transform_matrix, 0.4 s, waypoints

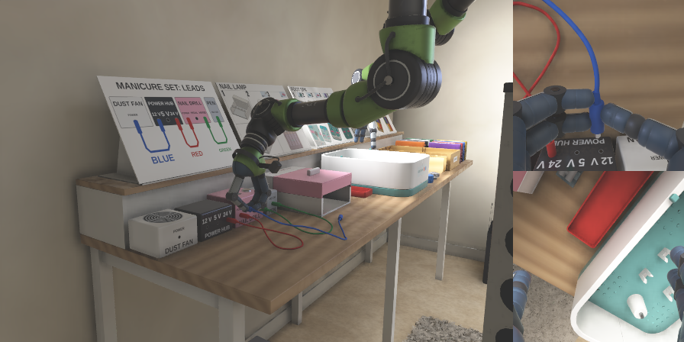R 657 -248 203, 5 0 -100, 92 -39 5, 126, tips 0 -75 146, 12 74 147, -12 74 147. L 358 402 95, -4 6 -100, -34 94 7, 5, tips 0 10 128, 12 -12 130, -12 -12 130. Base. Camera -458 824 355, 86 -47 -17, -48 -88 0
right matrix: 0.386 0.921 0.052 0.657 0.922 -0.387 0.004 -0.248 0.024 0.047 -0.999 0.203; gripper: 0.126; thumb: 0.000 -0.075 0.146; index: 0.012 0.074 0.147; middle: -0.012 0.074 0.147
left matrix: -0.941 -0.335 -0.037 0.358 -0.337 0.940 0.057 0.402 0.016 0.066 -0.998 0.095; gripper: 0.005; thumb: 0.000 0.010 0.128; index: 0.012 -0.012 0.130; middle: -0.012 -0.012 0.130
base: 0.000 0.000 0.000

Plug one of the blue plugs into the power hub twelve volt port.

right matrix: 0.386 0.921 0.052 0.657 0.922 -0.387 0.005 -0.248 0.024 0.046 -0.999 0.203
left matrix: -0.943 -0.332 -0.033 0.414 -0.333 0.941 0.065 0.441 0.009 0.072 -0.997 0.048; gripper: 0.000; thumb: 0.000 0.000 0.121; index: 0.012 -0.003 0.125; middle: -0.012 -0.003 0.125
